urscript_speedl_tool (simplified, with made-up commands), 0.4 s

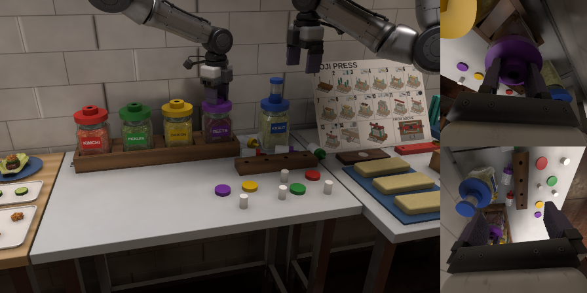R 228 216 965, 0 100 -1, 31 -1 -95, 94. L -9 335 1033, 0 100 0, 62 0 78, 42. Base. Camera 515, 0 44 90, 100 0 0

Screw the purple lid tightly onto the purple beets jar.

right: speedl(in_tool([0.000, 0.000, 0.000, 0.00, 0.00, 0.00]), a=5)
right: rq_move(0)
left: speedl(in_tool([0.000, -0.003, 0.000, 0.00, 0.00, 0.00]), a=5)
left: rq_move(108)
set_base([0.000, 0.000, 0.000])
